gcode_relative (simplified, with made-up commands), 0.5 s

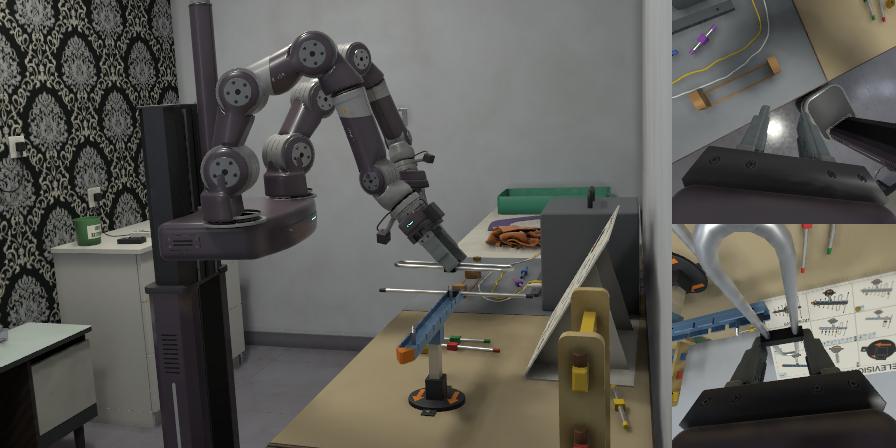R 504 -157 208, 65 -9 -75, 14 99 1, 51. L 340 423 211, 25 -34 -91, -67 -73 9, 40. Base. Camera 685 -1685 535, -26 95 -16, 97 25 -6

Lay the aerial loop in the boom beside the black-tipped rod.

T1 G91 G1 X-2.6 Y-96.1 Z-0.7 A0.2 B0.0 C3.0 S41.0
T2 G91 G1 X0.1 Y-0.3 Z0.0
